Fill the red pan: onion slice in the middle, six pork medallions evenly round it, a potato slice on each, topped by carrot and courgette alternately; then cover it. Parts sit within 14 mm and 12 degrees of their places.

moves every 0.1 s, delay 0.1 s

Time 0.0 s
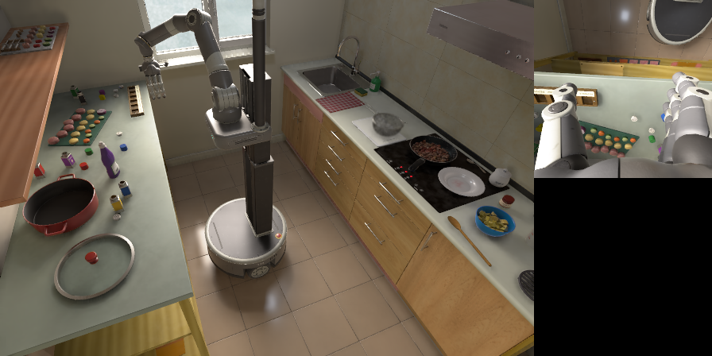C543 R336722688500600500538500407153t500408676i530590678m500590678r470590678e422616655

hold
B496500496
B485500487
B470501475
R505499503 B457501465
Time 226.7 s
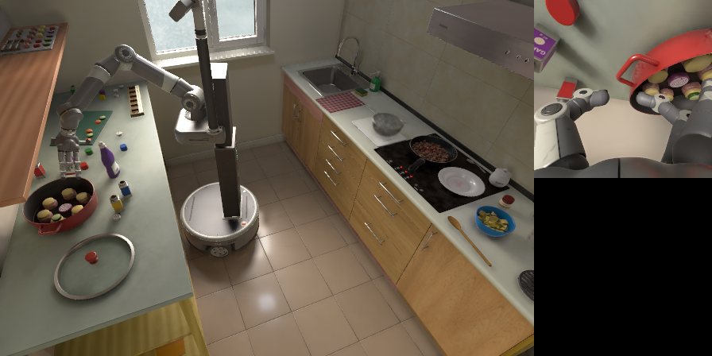C543 R256748538466589469564498423042t500466658i530624657m500532660r470622659e324655642

R487501551505500500500e507493527
R488501551504501500500e508493526
R489502552504501500500e509494526
R490503552504501500500e510495525
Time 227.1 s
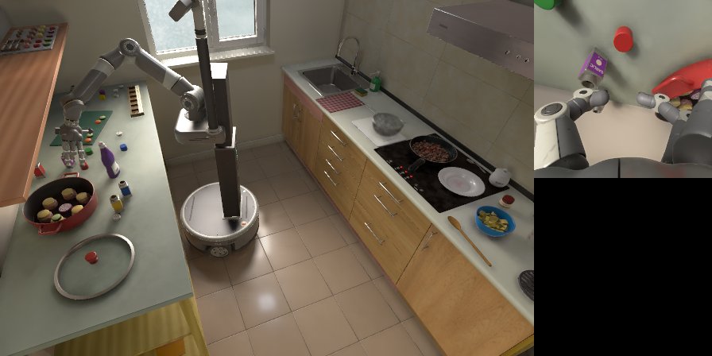C543 R250749561465590475564503423042t500466658i530624657m500532660r470622659e327651655

R491504551504501501500e510495524
R491505552504501501500e510496524
R492505552504501500500e510497523
R493505552504501499500e510499522
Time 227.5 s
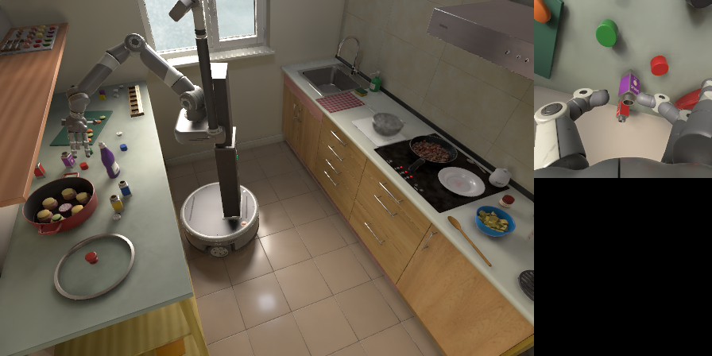C543 R246751584464591480563509423042t500466658i530624657m500532660r470622659e332649666

R493506552505500499500e509500522
R492506552504500499500
R491507552504501498500
R491508552504501496500
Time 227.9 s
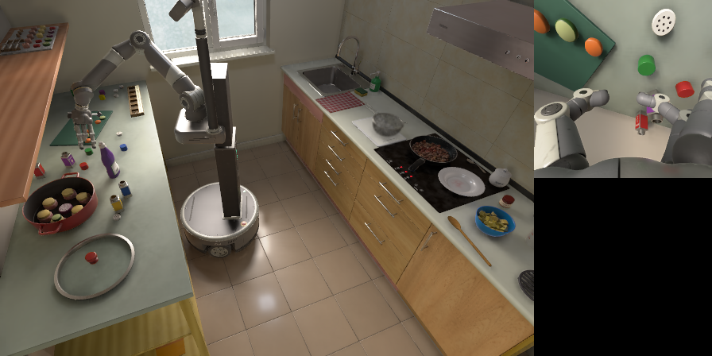C543 R243753608465592486563512423042t500466658i530624657m500532660r470622659e336649677

R491508551504500496500
R491508551503500495500e501512519
R490508552503500494500e498515518
R490510552503501493500e495516514
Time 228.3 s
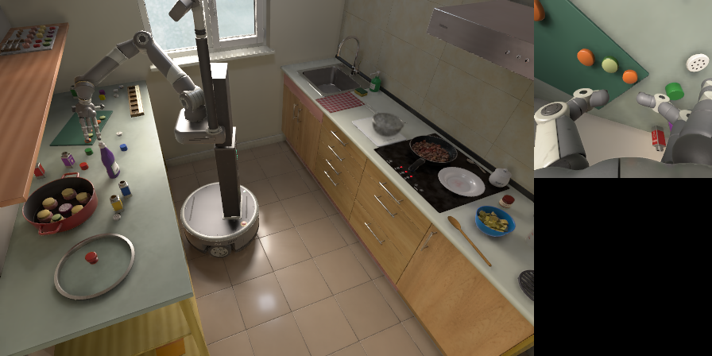C543 R239757631470595491564512424042t500466658i530624657m500532660r470622659e338653685

R489510551504501492500e492517510
R489510550504500491500
R489511550503500491500
R489511547503501491500
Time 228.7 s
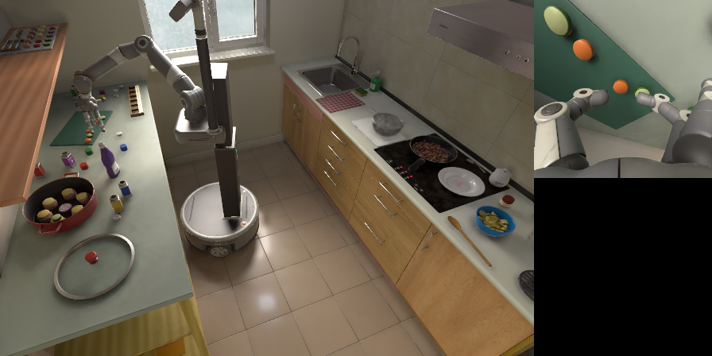C543 R235761654482598495565508424042t500466658i530624657m500532660r470622659e334661690

R491511541503501491500
R493510528503500493500
R496510516503500494500
R499512507502500496500
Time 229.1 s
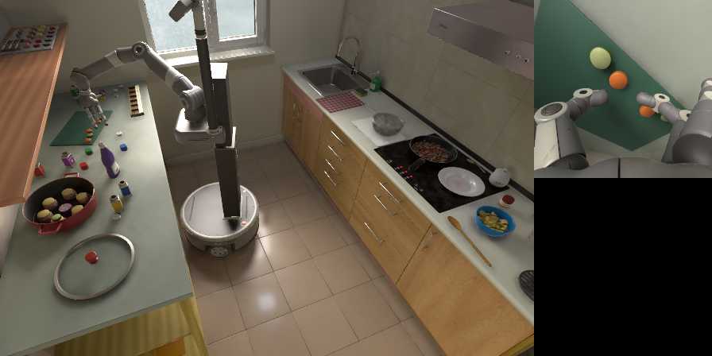C543 R231766672495600498565502424042t500466658i530624657m500532660r470622659e328669690

R499514500501500498500
R500510500501500499500
hold
hold
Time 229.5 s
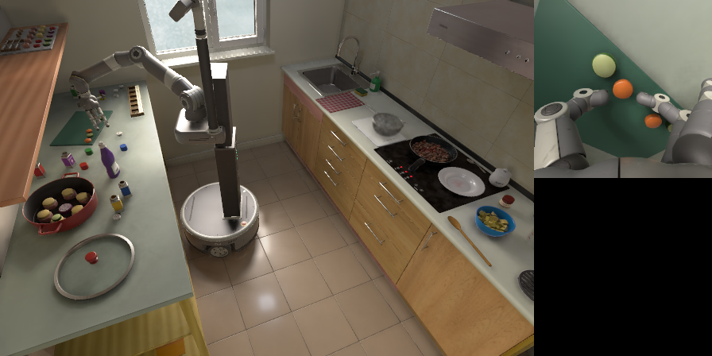C543 R231771674500600500566500424042t500466658i530624657m500532660r470622659e325674688

hold
hold
R503504501
R505507501
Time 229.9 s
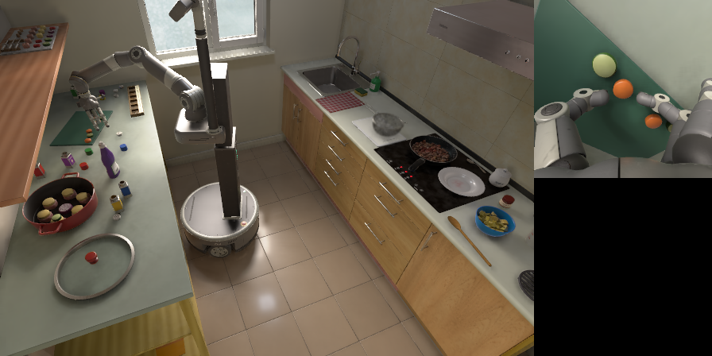C543 R231772674500600500566500424042t500466658i530624657m500532660r470622659e325673688

R504509501
R501509500
R500506500e499506504
hold
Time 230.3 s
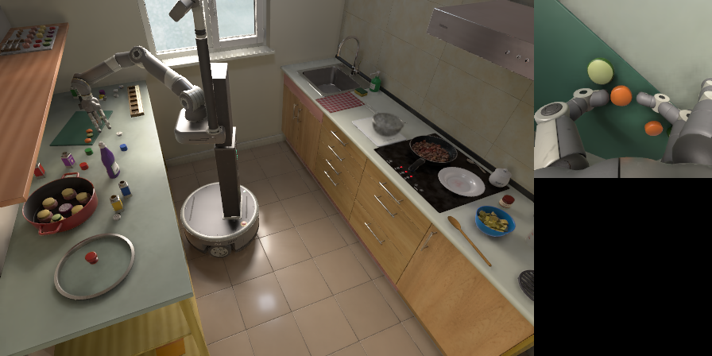C543 R232775674500600500566500424042t500466658i530624657m500531660r470622659e325675690

hold
hold
hold
Rm500501501
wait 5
Rm500501501
Rt500510500m500492501r500502498
Rt500513500m500488500
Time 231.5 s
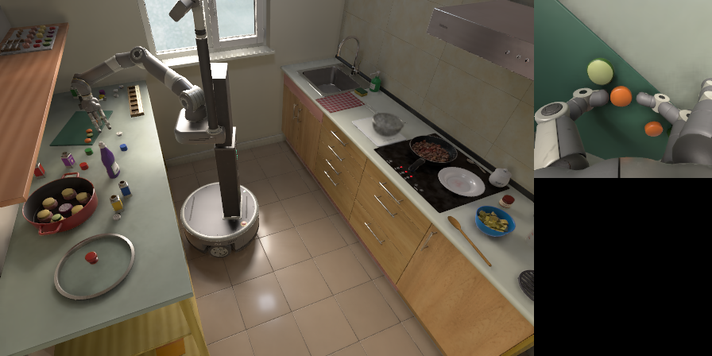C543 R232775674500600500566500424043t500466658i530624657m500532660r470622659e325675690

Rm500488500
Rt500499499i500499501m500499499r500502498
Rt500499498i500493506m500498498r500498501
Rr500496503
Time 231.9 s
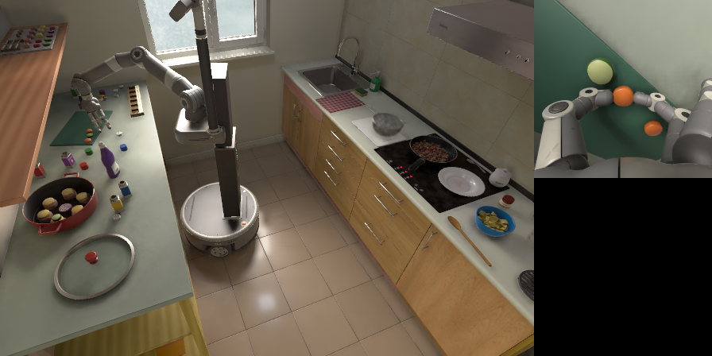C543 R232775674500600500566500424030t500473659i530624657m500526661r470621660e325675690

Rt500503499i500492506m500496499r500496503
Ri500492506r500498502
R500500501i500492506r500498501
R499498501i500492505
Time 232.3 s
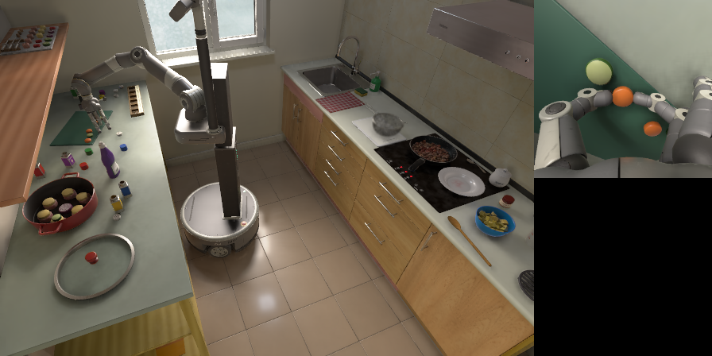C543 R232775674500600500566500425031t500472658i530614665m500526660r470616664e325675690

R499492500i500494504m500496498r500498502
R500485500i500496502r500493504
R501482499
R501483497499500501500
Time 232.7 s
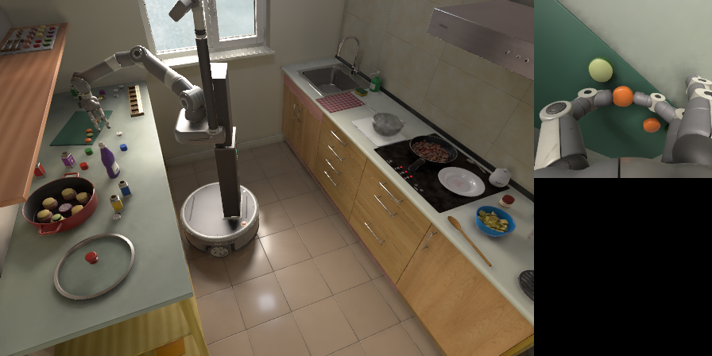C543 R232771674500600500566500424030t500472658i530607670m500526660r470611667e326672689

R503485489497500504500i500499501m500496499r500496503
R508488478494500508500
R513488466492500511500
R516489457490500512500e528482520
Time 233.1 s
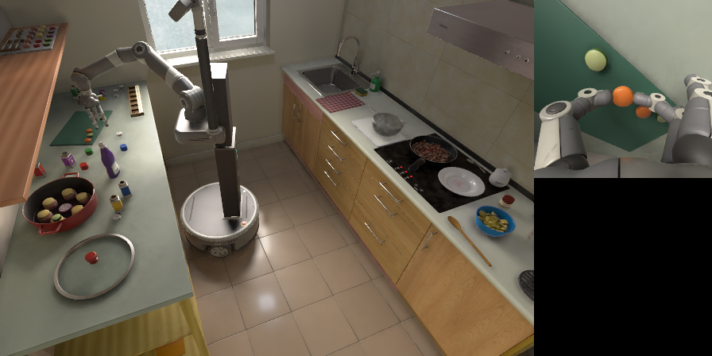C543 R234765669493600496565501424030t500472658i530606671m500526660r470607670e331667692

R517490451489499512500e526487519
R516490450489498510500
R515490450489498506500
R513489449489498502500
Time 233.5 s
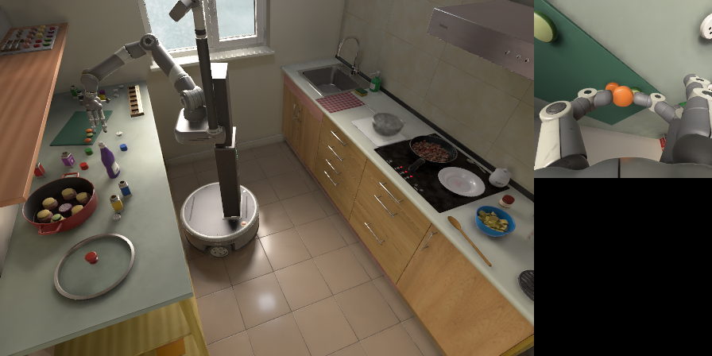C543 R240760648477595481566501425030t500472658i530605671m500526660r470606671e341660698

R512488449490497498500
R511488449491496495500
R511488449491496493500
R510488450491496492500e482513492
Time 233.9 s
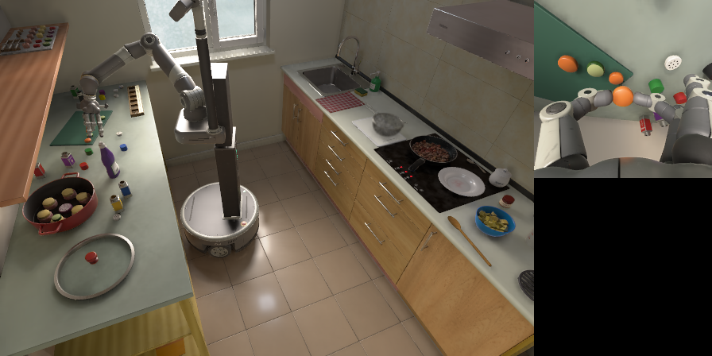C543 R246755625479592467569490428030t500472658i530605671m500526660r470606671e340660697

R509489450492496491500e480515490
R509490449492496492500
R509492448491496492500
R508492448491496492500
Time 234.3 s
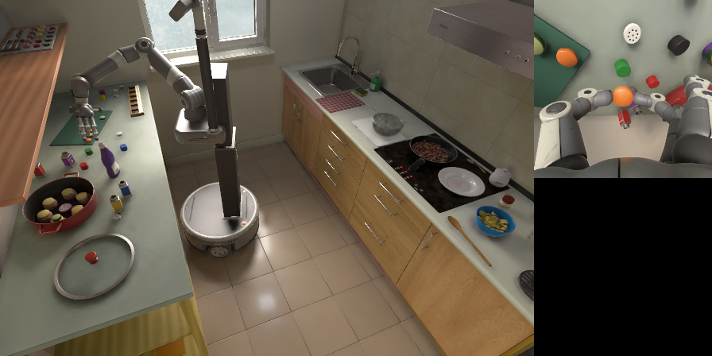C543 R250750603492589455570473434030t500472658i530605671m500526660r470606671e332665692

R508494449492496493500
R510495449493497493500
R512497449494497494500
R514499449496497496500e483512476
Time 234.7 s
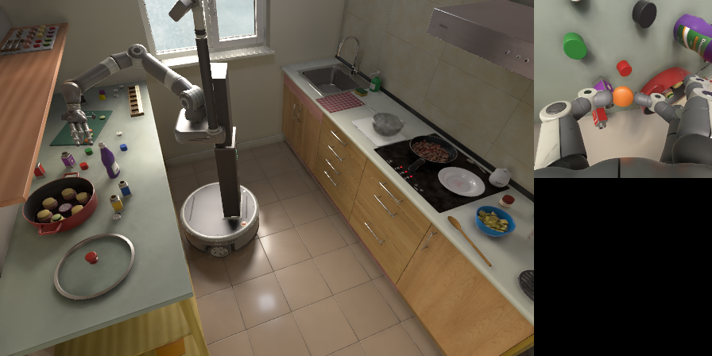C543 R255747579505583445569457442030t500472658i530605671m500526660r470606671e323672683

R515500449497498497500
R516500449498498497500
R517500449499498497500
R518502449499498497500
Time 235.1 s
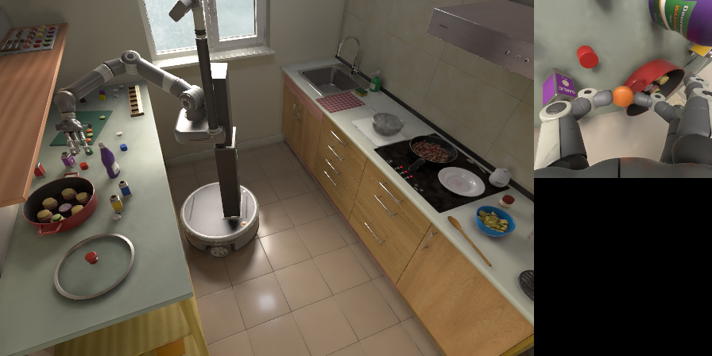C543 R261747556513580442569450447030t500472658i530605671m500526660r470606671e316675671

R518503450500499497500
R518503451
R519502450501500498500
R520503450501499498500e495507461
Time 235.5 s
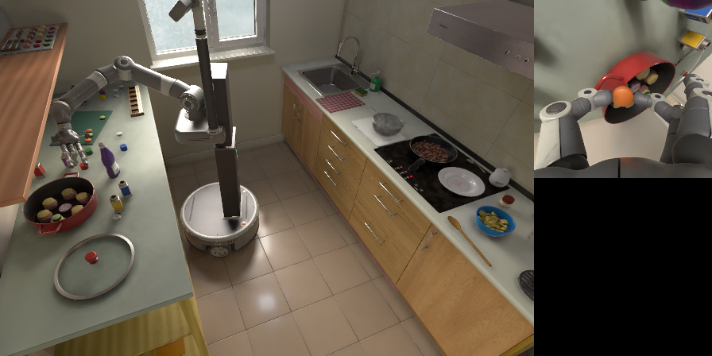C543 R269748534518580442568447448030t500472658i530605671m500526660r470606671e312677654

R519504450501499498500e496508459
R519504450502499498500e499507456
R520503450503499498500e503506453
R520504450503499498500e506507450
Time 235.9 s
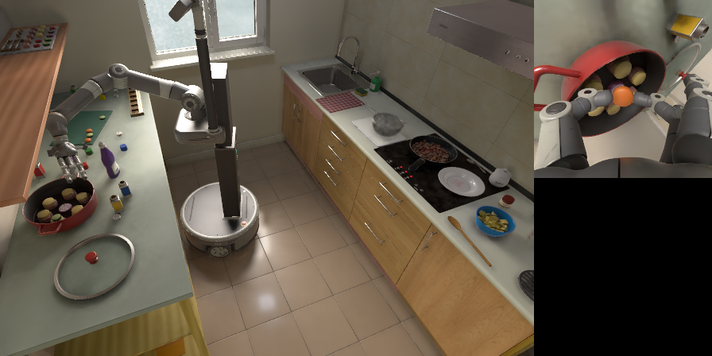C543 R278750511522580445566446448030t500472658i530605671m500526660r470606671e310680635

R519503451505499498500e510510446
R518502453507499499500e514513440
R515502461510499499500e520514439
R508503478512498499500
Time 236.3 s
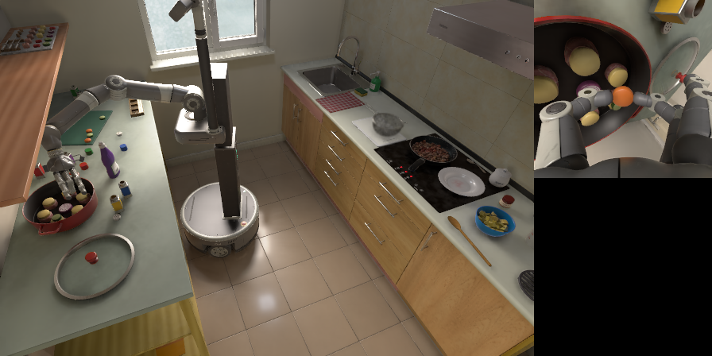C543 R286751490526584452565448445030t500472658i530605671m500526660r470606671e314684610

R502500491512498500500
R500499498510499500500
R501499499507499500500
hold
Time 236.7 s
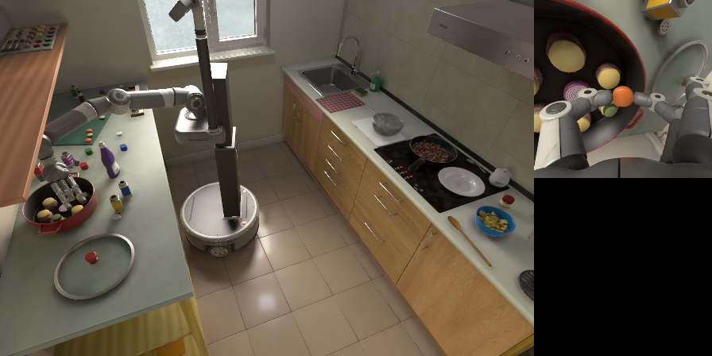C543 R289752484528591469566458438030t500472658i530605671m500526660r470606671e326691585

hold
hold
hold
R500508500501500503500
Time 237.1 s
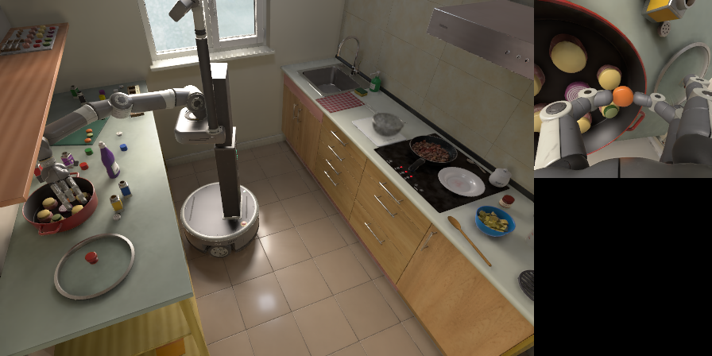C543 R289752484528591470567459438030t500472658i530605671m500526660r470606671e327692585

R501516501502500505500
R501523502503500505500
R501526502502500505500
R501522501
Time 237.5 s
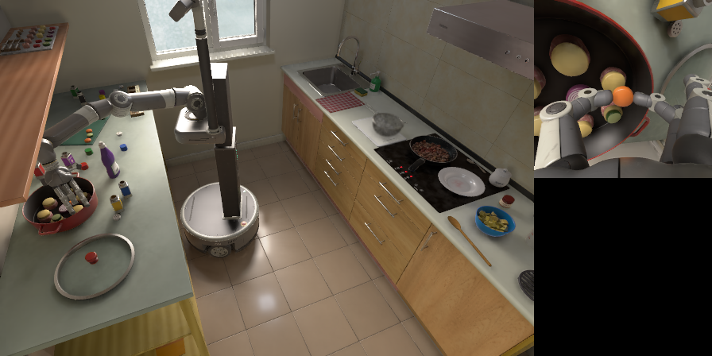C543 R289760484522594474569466436030t500472658i530605671m500526660r470606671e325691587

R500513501500500501500
R500506500
hold
hold
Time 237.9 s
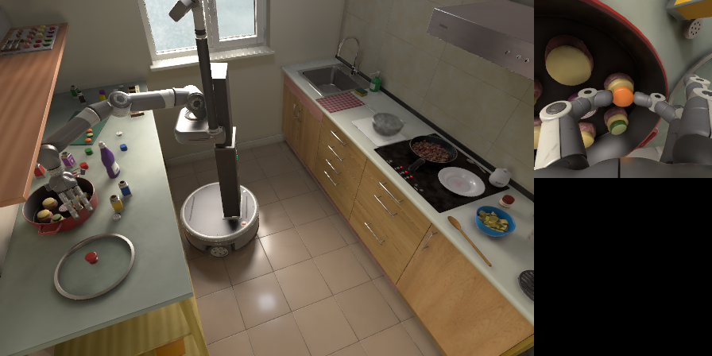C543 R289765484520594474570467436030t500473658i530605671m500526660r470606671e324692588

hold
hold
hold
hold
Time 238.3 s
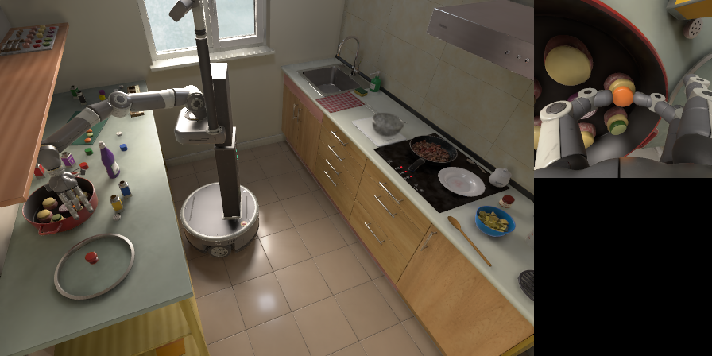C543 R289765484520594474570467436030t500473658i530605671m500526660r470606671e324692588

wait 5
Rt500501499m500498499
Rt500501500m500499500
Rt500499500m500501500
Rt500497500m500502500
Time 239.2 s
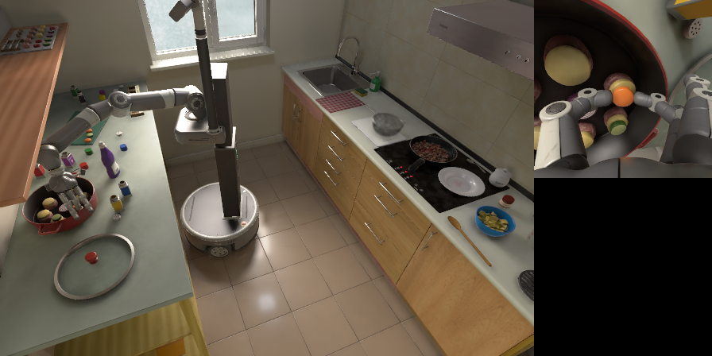C543 R289765484521594474570467436031t500472658i530605671m500526660r470606671e324692588

Rt500495500m500504499
Rm500503500
Ri500506496r500506496
Ri500513491r500512491
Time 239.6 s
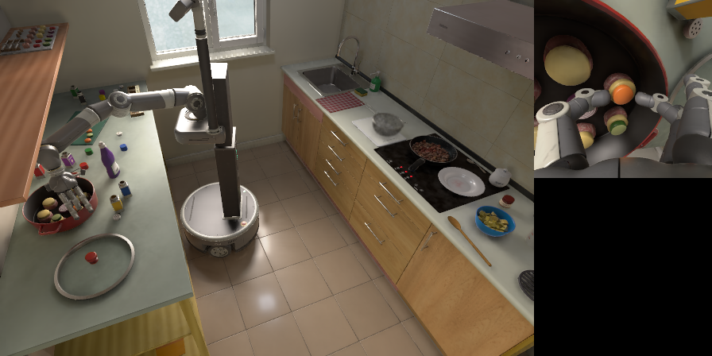C543 R289765484521594474570467436038t500468658i530605671m500530660r470606671e324692588

Ri500515489r500514490
Ri500512491r500512491
R500498501i500508494r500508494
R499495501r500505496
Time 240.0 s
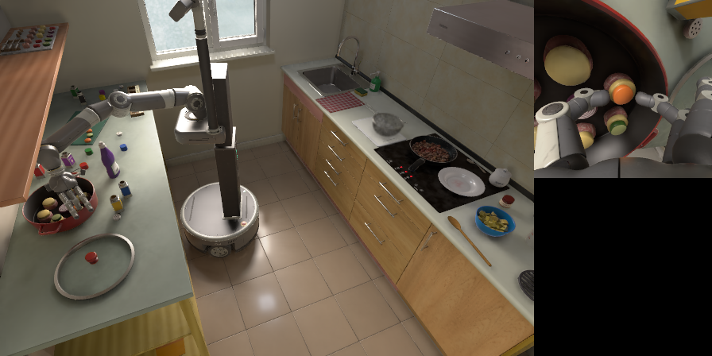C543 R289765484521594474570467436040t500467658i530622659m500530660r470622659e324692588

R497492504499500501500i500502498
R492491512498500504500
R486490522496501507500
R481486530493502509500i500501499e481470553
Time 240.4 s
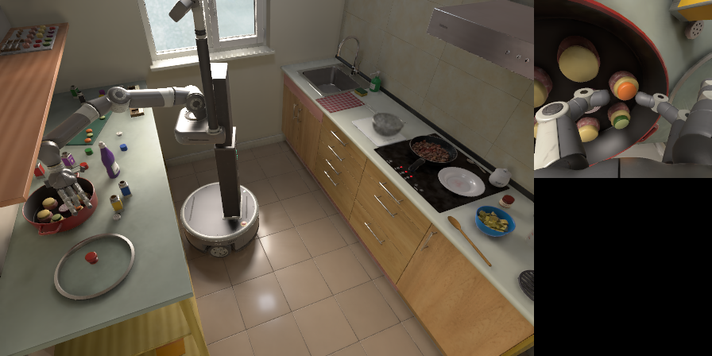C543 R286762488516595472571469437040t500467658i530624658m500530660r470625657e323688592

R478484536492502510500
R475483540491502511500
R475484542492503512500t500498500m500503500
R475486544494503511500
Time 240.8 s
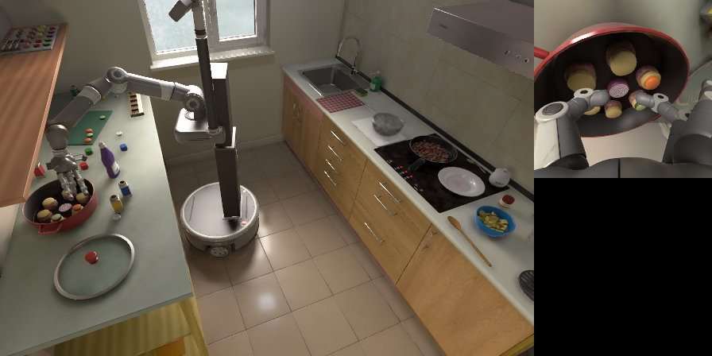C543 R274754506497591459574475437041t500467658i530624657m500531660r470625657e316671622

R476487545495502510500t500498500
R477490546498502508500e505482543
R479492547500503507500e507484537
R481494547503503506500
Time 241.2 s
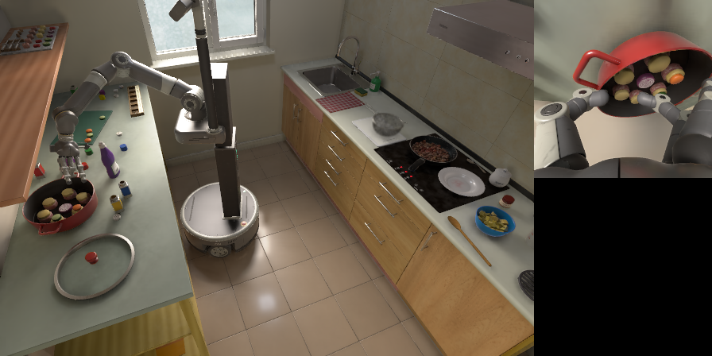C543 R264750527483588456574482435044t500465658i530624657m500533660r470625657e319661642

R483496548505502505500
R485497549506502504500
R486499550506502504500
R489501551507502504500
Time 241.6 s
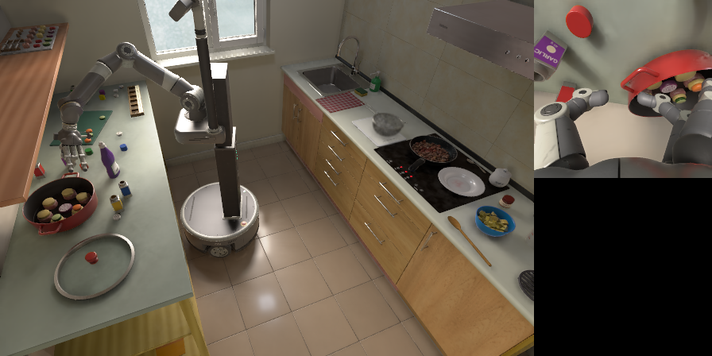C543 R257748549475589463573493432045t500465658i530624657m500533660r470625657e325654653

R491503551507503504500e514487520
R493504551507503504500
R495505552507502503500
R497506552506502503500
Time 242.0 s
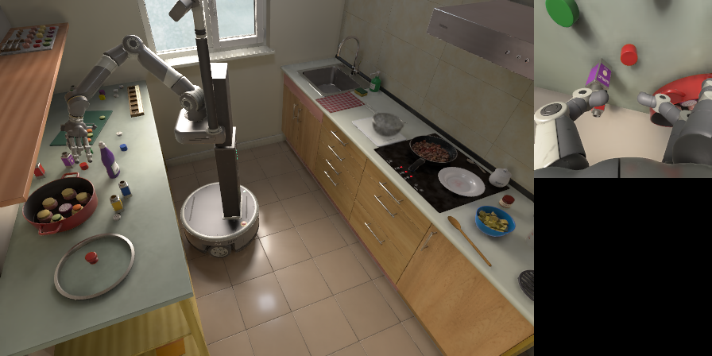C543 R254750569469591472571503430045t500465658i530624657m500533660r470625657e330649659

R497506551505502502500
R495506551505502500500
R494507551505502499500e509499521
R493507551504502498500
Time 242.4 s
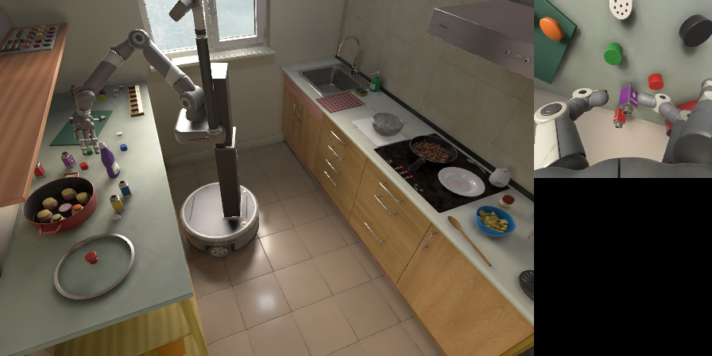C543 R252753592466592480569510428045t500465658i530624657m500533660r470625657e337645668

R492506551504501498500
R491506551504501497500
R491506551504501496500
R491506551503501496500
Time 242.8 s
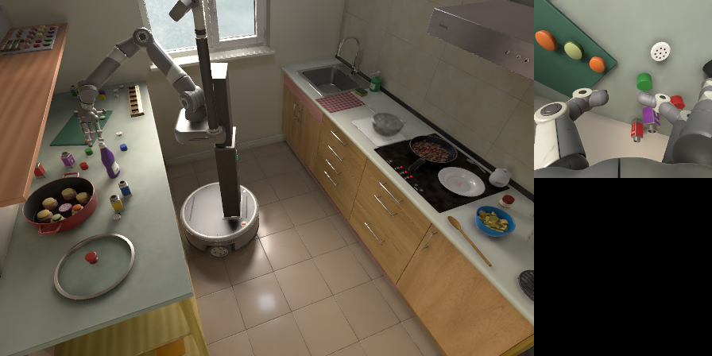C543 R248755615469594486568511428045t500465658i530624657m500533660r470625657e340646677

R491506551503501496500e502511521
R490506552503502496500
R489506551503502495500
R489506551503501495500
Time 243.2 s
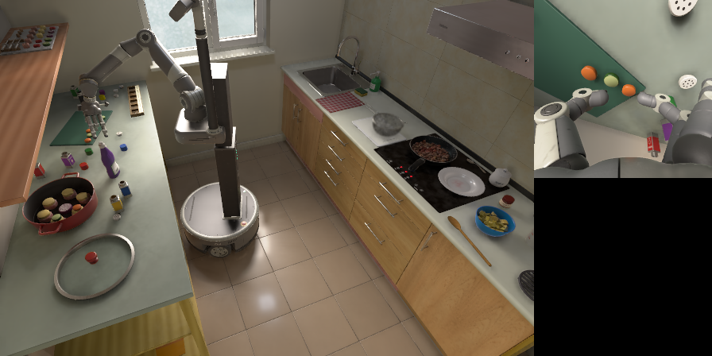C543 R244758638475596490568510427045t500465658i530624657m500533660r470625657e341651687

R489506551503501495500
R490506551503501495500
R490506550503501495500e494515510
R490507551503501494500e491518509
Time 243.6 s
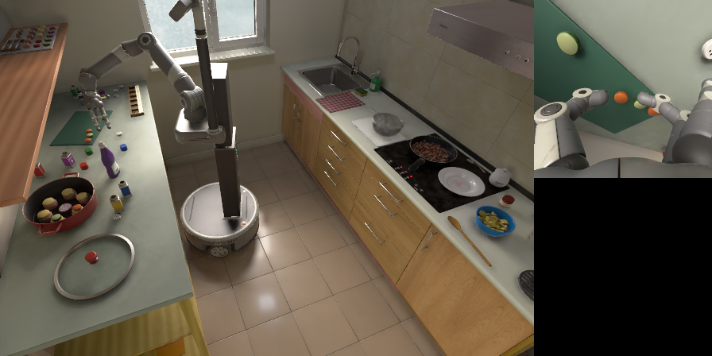C543 R240761663484599494568507427045t500465658i530624657m500533660r470625657e339658693

R489507550503501494500e489518506
R490508545504501494500e488518503
R492508536504501495500e487517500
R494508522502500495500e486515496
